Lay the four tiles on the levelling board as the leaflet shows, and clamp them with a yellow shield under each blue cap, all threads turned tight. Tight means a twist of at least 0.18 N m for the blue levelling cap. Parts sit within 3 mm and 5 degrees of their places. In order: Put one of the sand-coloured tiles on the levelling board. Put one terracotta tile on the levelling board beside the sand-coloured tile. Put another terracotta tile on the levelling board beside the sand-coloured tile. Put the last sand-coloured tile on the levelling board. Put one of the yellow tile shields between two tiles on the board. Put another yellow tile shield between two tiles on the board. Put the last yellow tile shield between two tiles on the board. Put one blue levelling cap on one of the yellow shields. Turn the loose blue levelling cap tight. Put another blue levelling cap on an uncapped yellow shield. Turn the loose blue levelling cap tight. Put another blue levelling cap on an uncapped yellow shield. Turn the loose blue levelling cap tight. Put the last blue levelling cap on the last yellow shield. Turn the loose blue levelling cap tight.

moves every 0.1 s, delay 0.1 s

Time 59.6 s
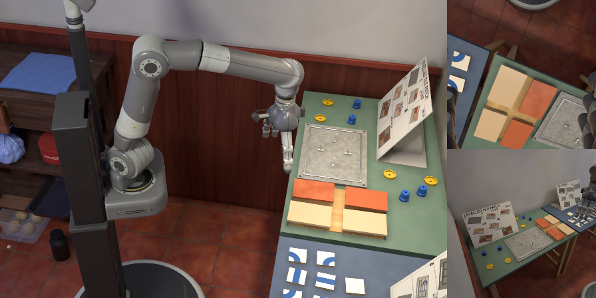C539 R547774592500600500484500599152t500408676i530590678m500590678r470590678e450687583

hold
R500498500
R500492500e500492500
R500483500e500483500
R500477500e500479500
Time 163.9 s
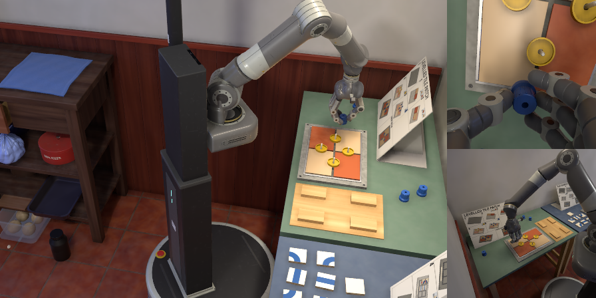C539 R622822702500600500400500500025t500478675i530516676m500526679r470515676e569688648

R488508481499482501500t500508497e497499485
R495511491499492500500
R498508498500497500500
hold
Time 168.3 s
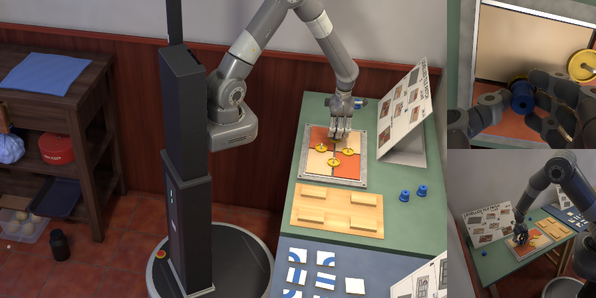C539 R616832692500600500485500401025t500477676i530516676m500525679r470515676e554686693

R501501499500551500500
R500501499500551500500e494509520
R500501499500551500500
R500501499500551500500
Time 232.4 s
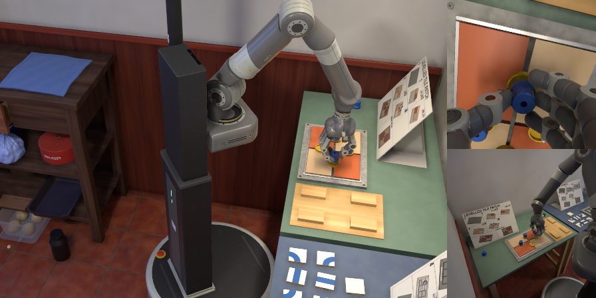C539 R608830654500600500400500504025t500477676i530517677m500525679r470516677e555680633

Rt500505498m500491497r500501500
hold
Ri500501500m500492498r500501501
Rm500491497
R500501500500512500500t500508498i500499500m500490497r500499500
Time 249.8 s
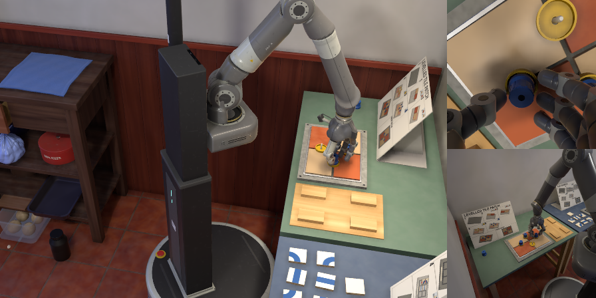C539 R609833653500600500563500577037t500469676i530528678m500529678r470528678e558679654

R502500503500450500500
R501500503500450500500
R500500504500450500500
R499500504500450500500
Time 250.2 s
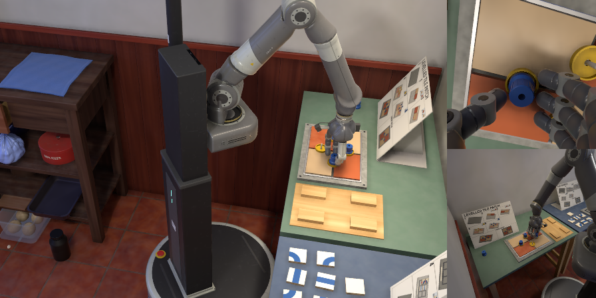C539 R610833654500600500490500600037t500469676i530528678m500529678r470528678e559680647

R498500504500450500500
R498500504500450500500
R497500504500450500500
R496500503501450500500
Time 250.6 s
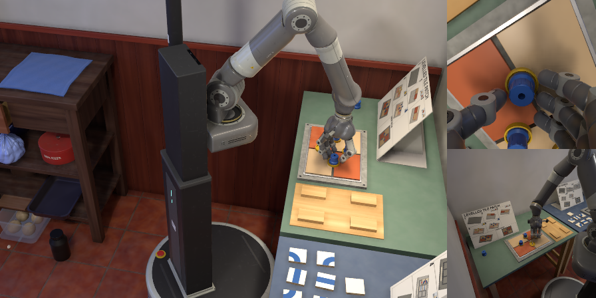C539 R609833656500600500423501563037t500469676i530528678m500529678r470528678e558680640

R496500501501450500500
R497500500500462500500
R498500501500483500500
R499500501
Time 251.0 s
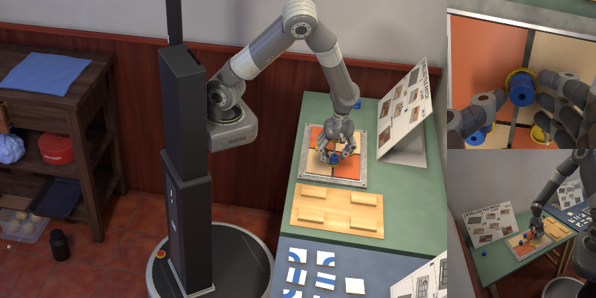C539 R608833657500600500400500505037t500469676i530528678m500529678r470528678e558682633

hold
hold
R500500500500500500500
Rt500504500i500496500m500496500r500496500
R500500500t500505500i500495500r500495500
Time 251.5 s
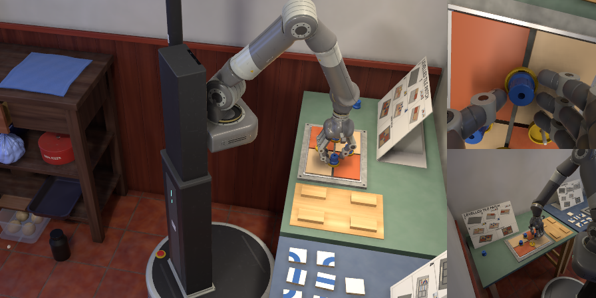C539 R608833657500600500400500504037t500469676i530528678m500529678r470528678e558682633

Rm500496500
Rt500505500i500495500m500496500r500495500
Rt500505500i500495500m500496500r500495500
Rt500505500i500495500m500496500r500495500
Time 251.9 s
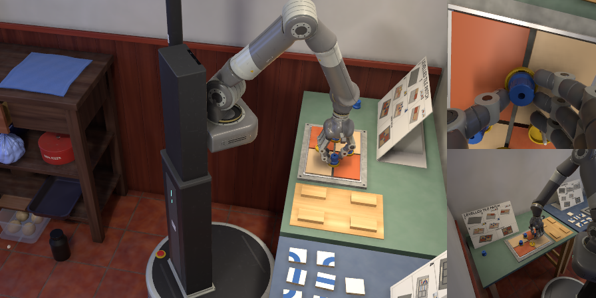C539 R608833657500600501400500504026t500475676i530522678m500524678r470523678e558682633

Rt500499500i500495500m500496500r500495500
Rt500499500i500495500m500496500r500495500
Ri500495500m500501500r500495500
Ri500495500m500501500r500495500
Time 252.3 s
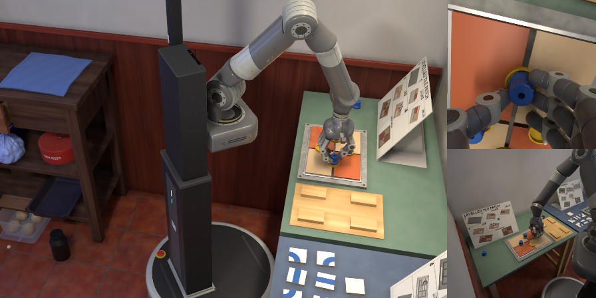C539 R608833657500600501400500504023t500475676i530517678m500521678r470517678e558682633

Ri500495500r500495500
Ri500495500r500495500
Ri500500499r500495500
Rr500495500
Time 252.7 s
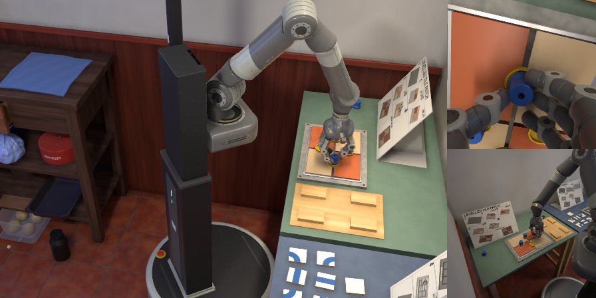C539 R608833657500600500400500504024t500475676i530513679m500522678r470511678e558682633

Rt500510496i500494497m500495498r500496498
Rt500520493i500488496m500490497r500493496
R500500500500504500500t500521492i500487496m500489497r500493496
R502500500500522500500t500517494i500489497m500490497r500496498
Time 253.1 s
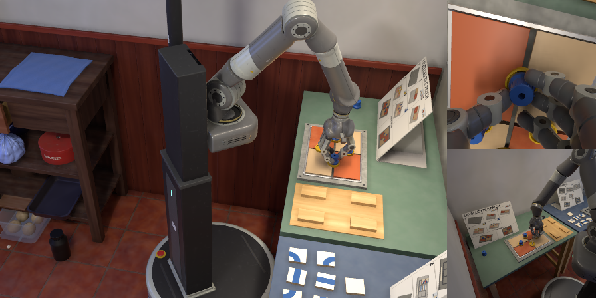C539 R608833657500600501400500505020t500478675i530512678m500521678r470504676e558682633

R503500499500541500500t500517493i500488496m500489496r500498499e502497516
R504500498500550500500t500519492i500487495m500487496r500498499
R504500497500551500500t500522490i500486494m500486495r500497498
R503500496500551500500t500523489r500496498
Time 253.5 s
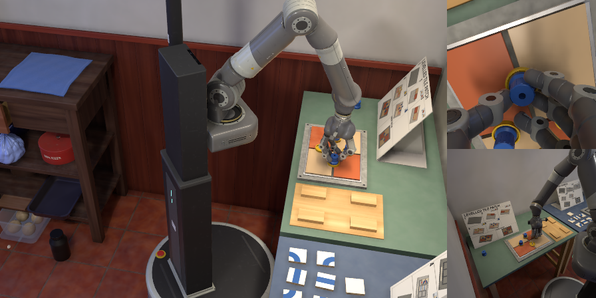C539 R610833656500600500422500562019t500479675i530512678m500520678r470501674e559681638

R503500495501551500500m500485495
R501500495501551500500t500522490i500485494
R500500495500550500500
R499500495499550500500
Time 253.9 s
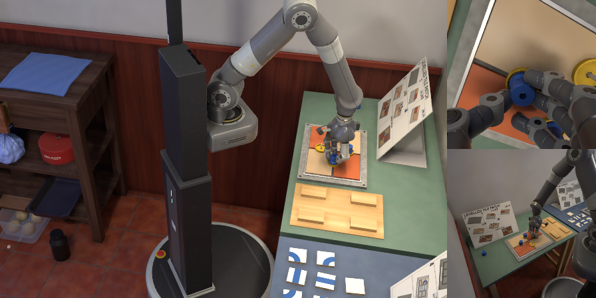C539 R611833654500600502489499599018t500480675i530512678m500521678r470498672e559680644

R498499495499551500500
R497499495500551500500
R497500496500550500500
R496499497499550500500
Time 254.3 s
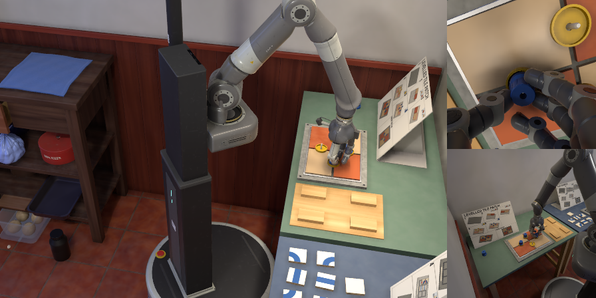C539 R610833652500600502563499578018t500480675i530512678m500521678r470498672e559680650

R496499498499550500500e498499523
R496500499500551500500
R495499500500551500500
R496499501500550501500
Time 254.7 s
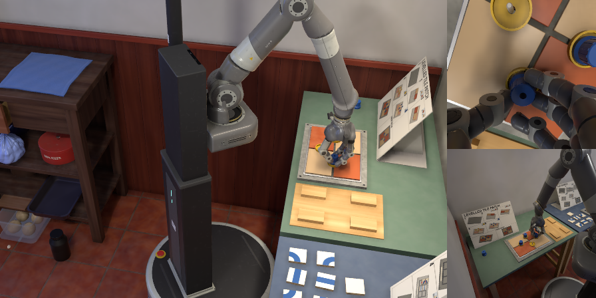C539 R608834651501600501599499510018t500480675i530512678m500521678r470498672e558679658

R496499502500550501500
R496499502499550501500
R497499503500551501500
R498499504500551501500
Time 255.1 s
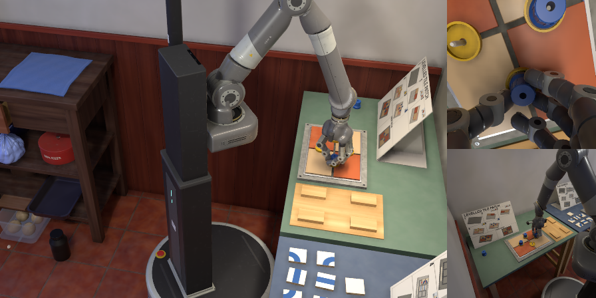C539 R606834652501600500578500437018t500480675i530512678m500521678r470498672e557680668

R498499504500550501500
R499499505500550500500
R500499505500551500500
R501499504500551501500
